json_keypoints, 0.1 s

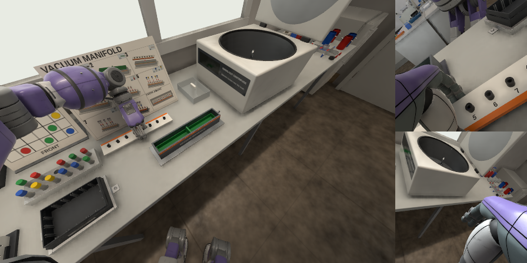R 358 -352 1114, 0 0 -100, 100 0 0, 96, tips 15 -12 123, 21 106 124, 4 106 125, -13 107 122. L 451 338 775, 0 0 -100, 66 75 0, 52, tips 15 -13 125, 24 -80 125, 6 -80 125, -10 -41 63. Base. Head 12 54. Camera 173 15 1248, 57 12 -81, 21 -98 0
{"right": {"points": [358.1, -351.8, 1234.1, 300.1, -351.7, 1114.1, 416.1, -351.8, 1114.1], "thumb": [14.9, -12.1, 123.1], "index": [21.1, 105.7, 124.2], "middle": [4.0, 106.3, 125.3], "ring": [-12.5, 106.7, 121.6]}, "left": {"points": [451.2, 338.4, 895.2, 475.0, 365.7, 775.2, 427.3, 311.2, 775.2], "thumb": [15.3, -12.7, 124.5], "index": [23.7, -80.0, 125.5], "middle": [6.5, -80.2, 125.1], "ring": [-9.8, -40.7, 62.8]}, "base": [0.0, 0.0, 0.000], "head": [0.208, 0.948]}

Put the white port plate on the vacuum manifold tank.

{"right": {"points": [358.0, -351.8, 1234.1, 300.0, -351.8, 1114.1, 416.0, -351.9, 1114.1], "thumb": [14.9, -12.0, 123.1], "index": [21.1, 105.6, 124.3], "ring": [-12.6, 106.7, 121.6]}, "left": {"points": [451.3, 337.9, 917.9, 470.1, 359.7, 797.9, 432.4, 316.3, 797.9], "thumb": [17.3, -42.5, 118.5], "index": [22.6, -65.1, 123.6], "middle": [5.9, -65.3, 122.2], "ring": [-9.8, -40.7, 60.5]}, "base": [0.1, -0.1, 0.000], "head": [0.211, 0.947]}
